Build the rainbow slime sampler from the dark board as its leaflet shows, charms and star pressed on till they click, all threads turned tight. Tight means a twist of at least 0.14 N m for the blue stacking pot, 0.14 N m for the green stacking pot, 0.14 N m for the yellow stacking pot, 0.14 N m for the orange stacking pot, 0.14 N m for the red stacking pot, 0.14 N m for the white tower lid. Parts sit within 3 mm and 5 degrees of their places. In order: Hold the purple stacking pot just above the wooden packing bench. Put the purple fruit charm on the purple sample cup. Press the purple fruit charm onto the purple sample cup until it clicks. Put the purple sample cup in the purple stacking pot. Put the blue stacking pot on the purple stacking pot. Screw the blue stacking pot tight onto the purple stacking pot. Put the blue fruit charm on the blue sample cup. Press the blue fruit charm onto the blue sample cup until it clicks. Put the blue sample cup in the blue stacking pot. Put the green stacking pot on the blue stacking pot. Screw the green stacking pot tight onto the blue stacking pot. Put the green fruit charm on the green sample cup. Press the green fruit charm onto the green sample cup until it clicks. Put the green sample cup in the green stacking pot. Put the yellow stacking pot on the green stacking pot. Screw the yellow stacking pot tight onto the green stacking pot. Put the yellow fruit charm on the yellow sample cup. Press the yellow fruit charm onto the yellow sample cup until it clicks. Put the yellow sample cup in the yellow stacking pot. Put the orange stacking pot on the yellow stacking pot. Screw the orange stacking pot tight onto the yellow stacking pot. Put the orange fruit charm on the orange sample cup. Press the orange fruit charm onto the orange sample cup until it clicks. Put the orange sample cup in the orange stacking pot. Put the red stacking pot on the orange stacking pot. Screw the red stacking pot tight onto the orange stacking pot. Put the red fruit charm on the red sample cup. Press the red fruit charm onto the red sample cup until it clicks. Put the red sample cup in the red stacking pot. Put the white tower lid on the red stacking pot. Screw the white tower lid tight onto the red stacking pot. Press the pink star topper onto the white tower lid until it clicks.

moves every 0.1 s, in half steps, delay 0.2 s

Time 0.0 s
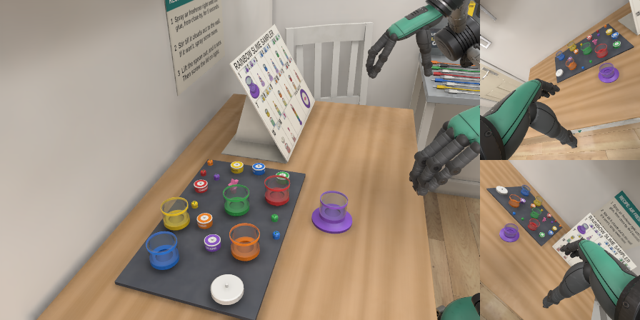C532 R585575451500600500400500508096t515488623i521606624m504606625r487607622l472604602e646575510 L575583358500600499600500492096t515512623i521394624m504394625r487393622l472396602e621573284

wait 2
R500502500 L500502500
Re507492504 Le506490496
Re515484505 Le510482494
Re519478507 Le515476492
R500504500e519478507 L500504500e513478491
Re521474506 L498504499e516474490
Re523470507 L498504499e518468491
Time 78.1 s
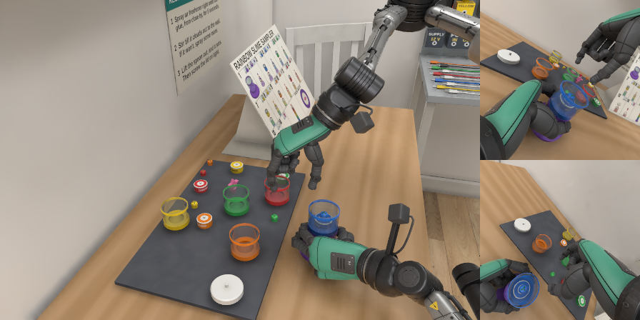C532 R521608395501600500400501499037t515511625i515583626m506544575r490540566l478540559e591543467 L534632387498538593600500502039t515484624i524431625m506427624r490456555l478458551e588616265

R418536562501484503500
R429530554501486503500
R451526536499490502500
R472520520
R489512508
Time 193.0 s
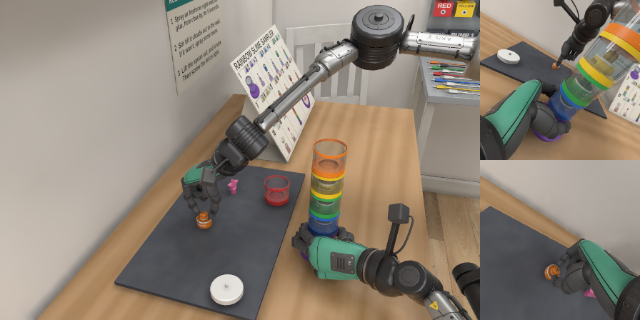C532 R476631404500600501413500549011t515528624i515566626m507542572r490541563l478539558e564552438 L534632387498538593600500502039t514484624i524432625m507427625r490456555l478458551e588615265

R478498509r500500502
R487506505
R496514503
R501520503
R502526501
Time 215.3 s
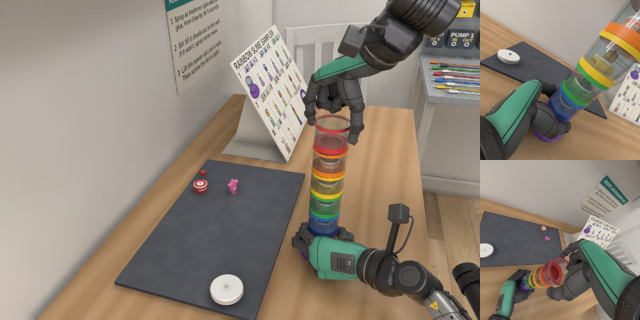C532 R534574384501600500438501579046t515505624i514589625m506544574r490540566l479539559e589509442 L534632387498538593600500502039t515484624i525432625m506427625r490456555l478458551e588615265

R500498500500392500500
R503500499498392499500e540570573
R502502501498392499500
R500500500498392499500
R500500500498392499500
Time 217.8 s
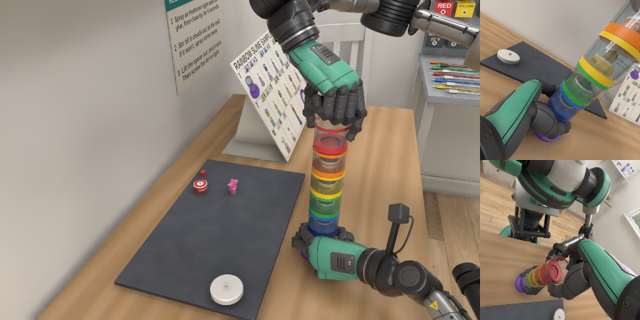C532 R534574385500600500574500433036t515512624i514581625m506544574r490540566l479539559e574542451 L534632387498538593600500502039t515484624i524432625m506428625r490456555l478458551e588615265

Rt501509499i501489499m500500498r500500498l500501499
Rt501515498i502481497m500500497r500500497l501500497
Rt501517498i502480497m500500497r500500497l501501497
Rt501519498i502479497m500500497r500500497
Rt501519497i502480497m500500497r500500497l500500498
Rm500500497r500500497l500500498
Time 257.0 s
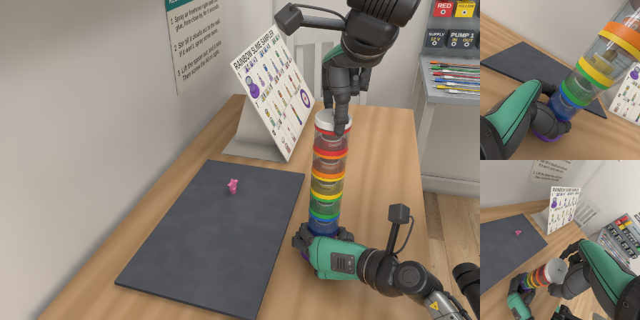C532 R534569384500600500499500600037t514511624i515581625m507545562r490543556l478541551e582507427 L534632387498538593600500502039t515484624i524432625m507428624r490456555l478458551e588615265

Ri500502500m500500506
Rm500500506r500500503
Rr500500502l500500502
Rm500500503r500500502
R500498500r500500502l500500502
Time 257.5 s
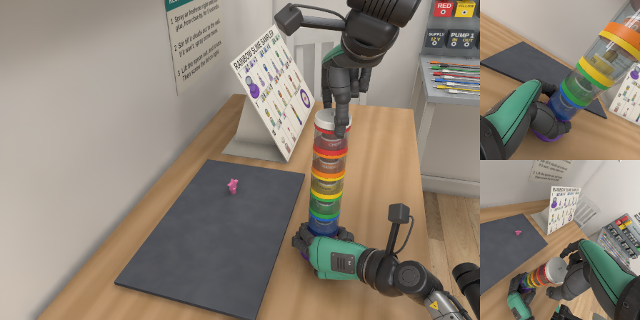C532 R534569384500600500499500600046t515505624i515589625m507544571r490540562l479539556e582507427 L534632387498538593600500502039t515484624i524432625m507428624r490456555l478458551e588615265

R500498500500496500500r500500502l500500502
R500498500500472500500r500500502e513494511
R500500500500442500500
R502500501500416500500
R502498501500402500500e534508575
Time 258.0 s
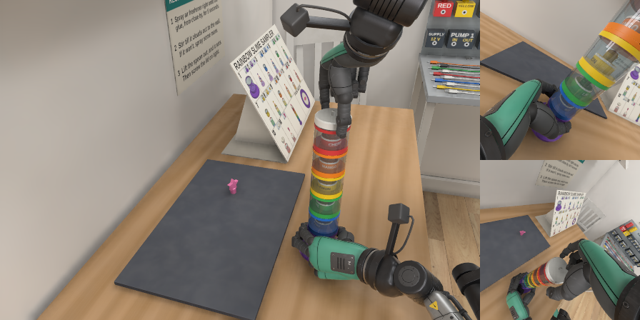C532 R534569384500600500485500599046t515505624i515588625m507544574r490540566l478539559e583507427 L534632387498538593600500502039t515484624i524432625m507428624r490456555l478458551e588615265

R502498501500394500500
R503500499500392500500e540532594
R500500500500392500500
R500500500499392502500
R500500500500392500500e540570587
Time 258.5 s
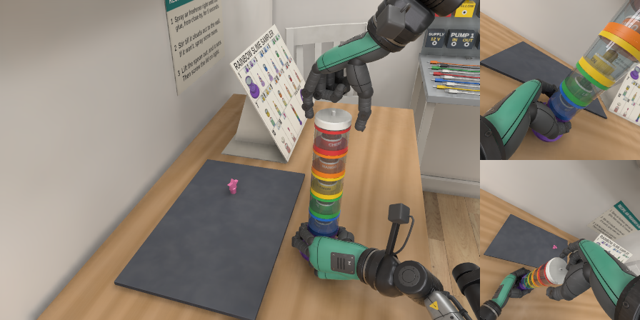C532 R534569384500600501413500549046t515505624i515588625m507544574r490540566l478539559e592511447 L534632387498538593600500502039t515484624i524432625m507428624r490456555l478458551e588615265

R502500501498392499500
R500500500498392499500
R500500500498392499500e514560540
R500500500498392499500
R500500500498392499500
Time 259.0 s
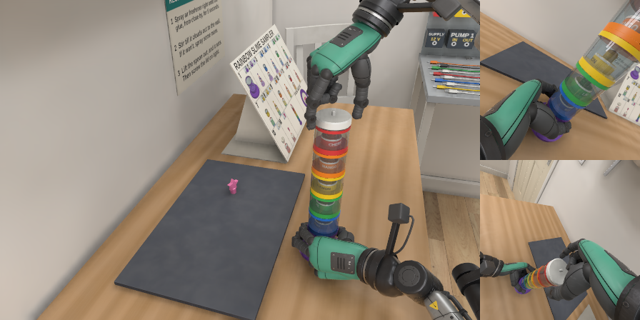C532 R534568384500600501407500463046t515505624i515588625m507544574r490540566l478539559e600528467 L534632387498538593600500502039t515484624i524432625m507428624r490456555l478458551e588615265

R499502502499392497500
R497500501499392497500e447520476
R498498499497392496500
R501498498499392497500
R501500498500390496500e427508441
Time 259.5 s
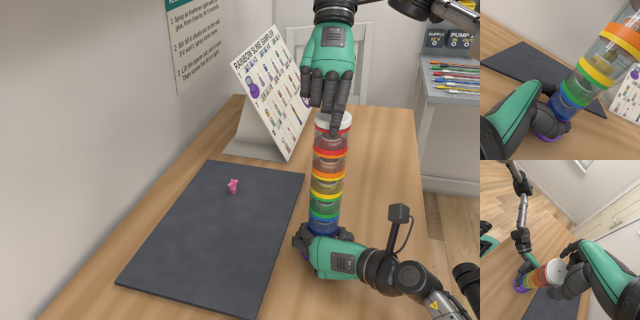C532 R534569384499600501478500403046t515505624i515588625m507544574r490540566l478539559e594538467 L534632387498538593600500502039t515484624i524432625m507428624r490456555l478458551e588615265

R501500498500392496500
R499498497502406496500e437498433
R501498498502424496500
R500498500501454498500
hold
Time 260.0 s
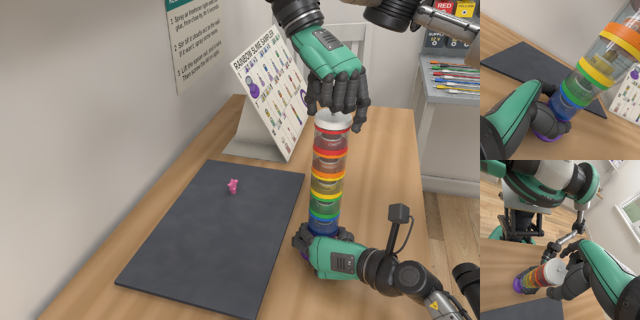C532 R534568384500600499570500429046t515505624i515588625m507544574r490540566l478539559e576540453 L534632387498538593600500502039t515484624i524432625m507428624r490456555l478458551e588615265

hold
hold
Rt500504500i500495500
hold
Rt500504500i499495500
Rt500504500i499495500
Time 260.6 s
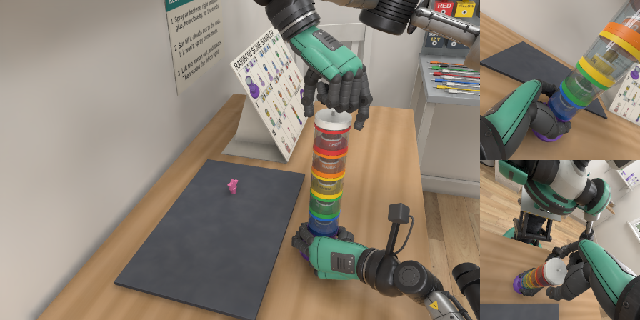C532 R534568384500600499579499439045t515506624i515587625m507544574r490540566l478539559e573540448 L534632387498538593600500502039t515484624i524432625m507428624r490456555l478458551e588615265

Rt500504500i500495500
Rt500504500i500495500
Rt500499500i500499500
Rt501506500i501493500m500500499r500500499
Rt501514499i502486498m500500497r500500497l501500497
Rt501520498i502482497
Rm500500497r500500497
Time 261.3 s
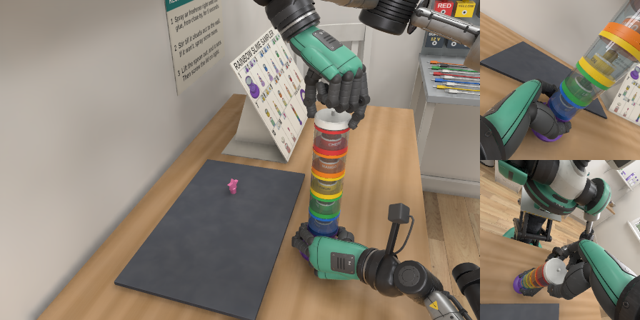C532 R534568384500600499579499439036t515511625i515579625m507544574r490540566l478539559e573540448 L534632387498538593600500502039t515484624i524432625m507428624r490456555l478458551e588615265

Rt501521497i502481497m500500497r500500497l501501497
Rm500500497
Rm500500497r500500497l500500498
Rm500500497r500501497l500500498
R501500498500514500500
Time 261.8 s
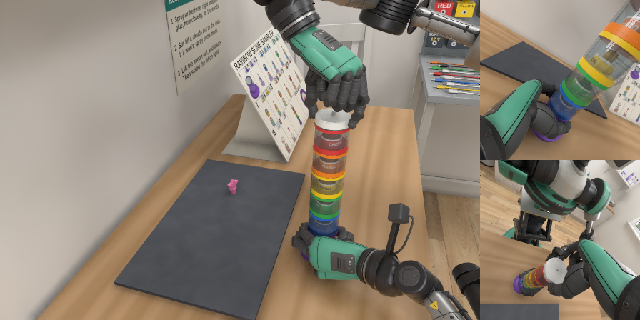C532 R534568384500600499579499439033t515513625i515578626m507544569r490540561l479540555e573540448 L534632387498538593600500502039t515484624i524432625m507428624r490456555l478458551e588615265

R503500499500542500500t501519497m500500497r500501498l500501498e522496531
R502500501500572500500
R502502501500594500500e563498567
R502502501499606502500i501480496m500501498r499501499l500501499
R502502501499608502500e576494562
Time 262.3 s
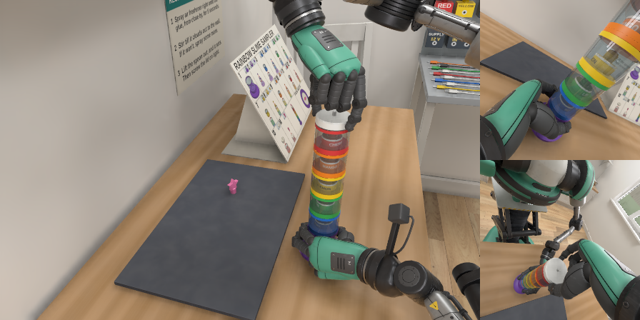C532 R534568384500600500552500415033t515513624i516578626m507544564r490541557l479541552e577540454 L534632387498538593600500502039t515484624i524432625m507428624r490456555l478458551e588615265

R501502498497608501500
R501502498497608501500e570482539
R503502499499610502500
R501502498499610502500t503520497r500501499
R501502498499610502500e526462497
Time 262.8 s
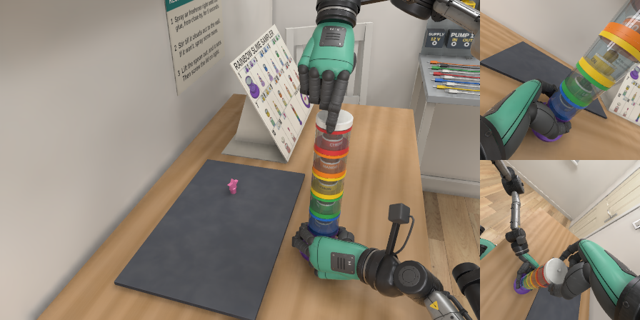C532 R534568384500600500459500409034t514512624i515577625m507545562r490542556l478542551e595537468 L534632387498538593600500502039t515484624i524432625m507428624r490456555l478458551e588615265

R501502498500608500500
R501502498500608500500e493434461
R501502498502610501500
R500502500502610501500
R498502499502610501500e448446421
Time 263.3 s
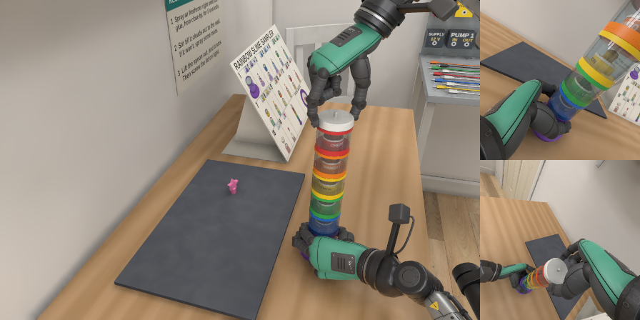C532 R534568384500600499401500483034t514512624i515577625m507545562r490543556l478542551e600526466 L534632387498538593600500502039t515484624i524432625m507428624r490456555l478458551e588615265

R498502499502610501500
R501502498502610501500
R501502498503610499500e464454397
R501502498503608499500
R501502498503602499500e470480416
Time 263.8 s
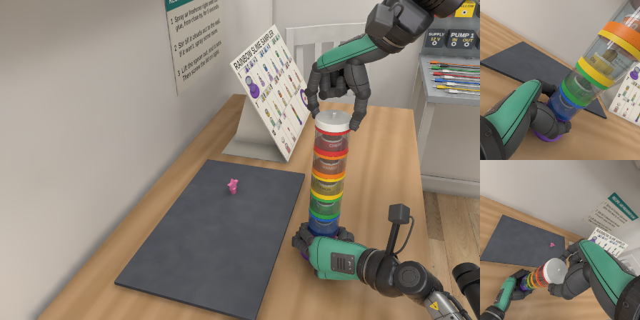C532 R534569384499600499431500573034t515512624i515577625m507545562r490543556l478542551e589512446 L534632387498537593600500502039t515484624i524432625m507428624r490456555l478458551e588615265

R500502500501588498500t505520497
R500500500501562498500e488492452
R500500500501530498500t508520498
R501500498500510500500t511520498
hold
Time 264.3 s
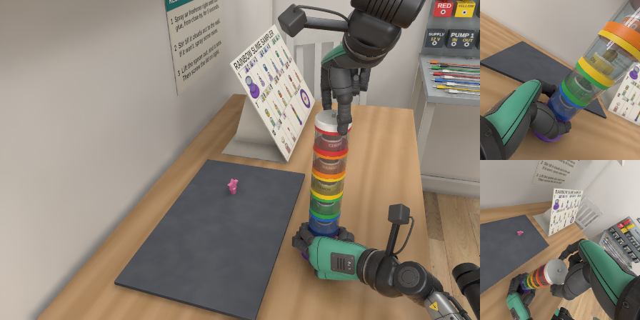C532 R534569384500600501495499600034t510513624i516578625m507545562r490543556l478542551e583507427 L534632387498537593600500502039t515484624i524432625m507428624r490456555l478458551e588615265

Rt514521497i500481496
Rt507510500i500490499
Rt499500500i500500501
Rt500499500i500501500
Rt500498500i500501500
Ri500501500
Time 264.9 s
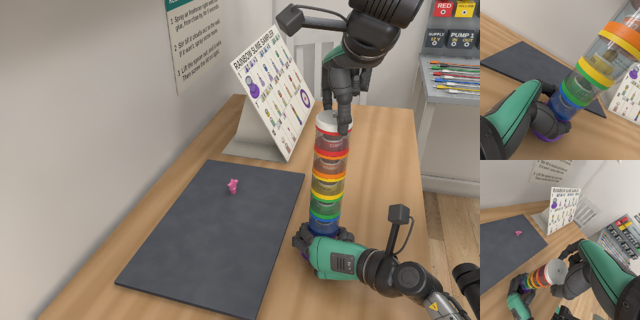C532 R534569384500600501498499600035t509512624i517579626m507545562r490543556l478542551e583507426 L534632387499537593600500501039t515484624i524432625m507428624r490456555l478458551e588615264

Rt500497500i500502500
Rt502493500i499508499m500499504r500500503l500500502
Rt504495500i498509499m500499506r500499504l500499503
Rt505497500m500500507r500498507l501498506
Ri499501500m500500506
Rt502500500m500500505r500501503l500500503
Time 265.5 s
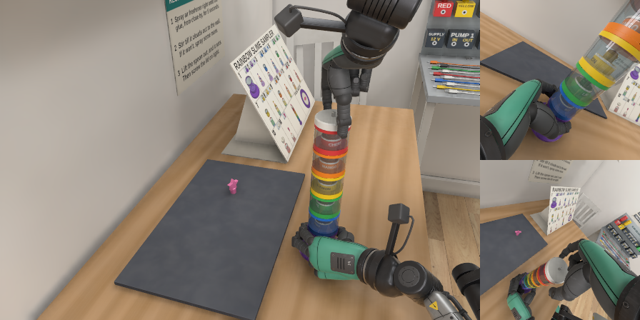C532 R534569384500600501499499600044t510506624i516586625m507544565r490542558l478541552e583507426 L534632387498538593600500502039t515484624i524432625m507428624r490456555l478458551e588615265

Rm500500504r500500502l500500502 Lt503464490i498515495m499515495
Rr500500502
Rr500499502
R500490500l500500501
R500476500
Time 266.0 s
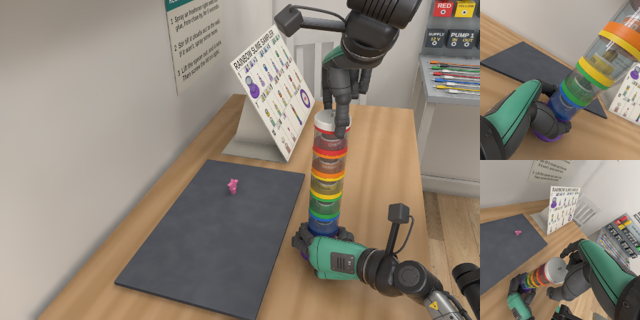C532 R534569384500600501499499600047t514505624i515589625m507544574r490541565l478540558e583507426 L534632387498538593600500502039t515484624i524432625m507428625r490456555l478458551e588615265

R502466501
R502464501
R500472500
R500486500
hold
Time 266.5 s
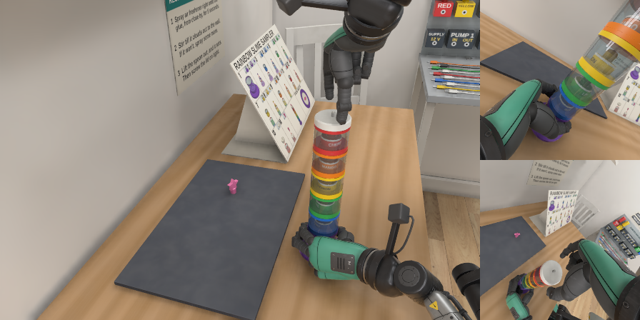C532 R534563384500600501499499600047t514505624i515589625m507544574r490540566l478540559e585505426 L534632387498538593600500502039t515484624i524432625m507428625r490456555l478458551e588615265

hold
R494492508498496499500t500506500i500494500
R484486519498490499500t500512500i500488500
R463490542500480500500t500513500i500487500
R447498561500472500500t500511500i500488500e507510539
R441502569500468500500t500509500i500488500e509512545
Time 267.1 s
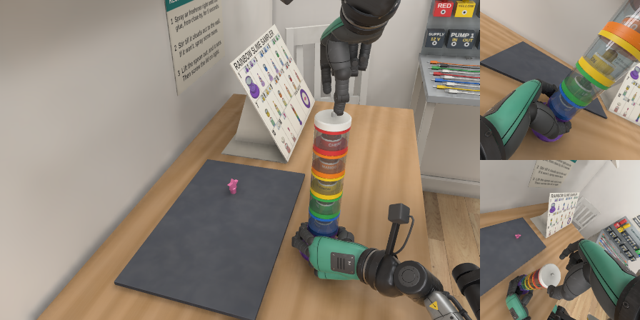C532 R533560385500600500497500600041t515508624i515585625m507544574r490540566l478540559e585505427 L534632387498538593600500502039t515484624i524432625m507428625r490456555l478458551e588615265

R443506565500468500500t500508500i500495500e508516546
R452528556500472500500t501508500i500495500e501522543
R457556550501476503500t501500500i501496500e496528540
R458580548501478503500t501505499i501489498m500500498r500500499l501500499e492534538
R455594549499476502500t500502500i500498500m499500500r500500501l501499500e490538538
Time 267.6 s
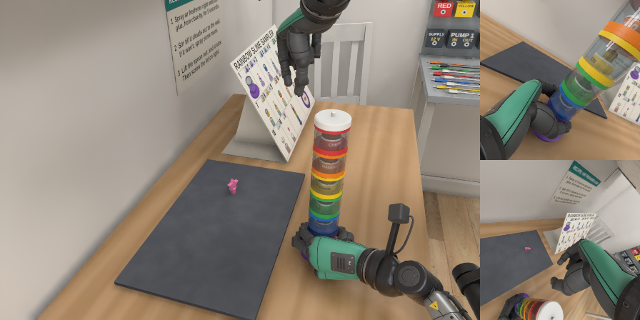C532 R519562401501600500470501595015t515526624i515568625m507544574r490540566l478540559e586509438 L534632387498538593600500502039t515484624i524432625m507428625r490456555l478458551e588615265

R455600549500476500500t500506499i500496499r500500499l501500500e486550542
R455600549500476500500t499499501i499504501m500500501r500500501l500500501e484562546
R457602550499474502500t500499501e484570546
R456602552499474502500e486574542
R458602548501476503500e488574537
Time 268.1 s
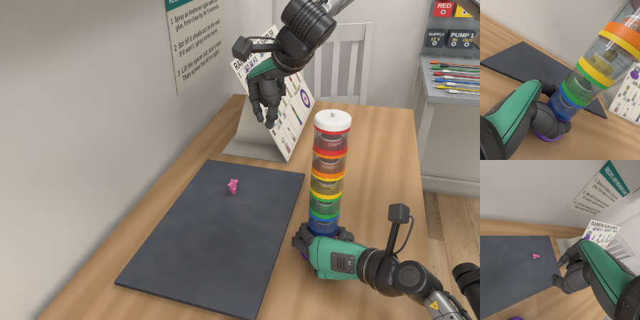C532 R507585414501600500451501587008t515530624i516562625m506544574r490540565l479539559e583521448 L534632387498538593600500502039t515484624i524432625m507428625r490456555l478458551e588615265

R459604547501478503500e489574530
R461602543499480502500
R465594539499482502500
R477574529499486502500
R485550517499492502500e499540511
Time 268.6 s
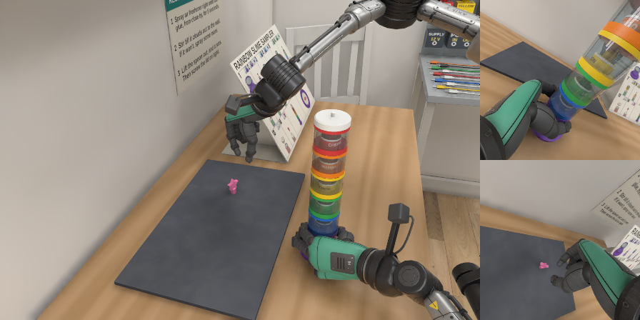C532 R496612427501600500434501575011t515528625i515564625m506544574r490540566l479539560e580539457 L534632387498538593600500502039t515484624i524432625m507428625r490456555l478458551e588615265

R494526508501496503500
hold
hold
hold
R493518501
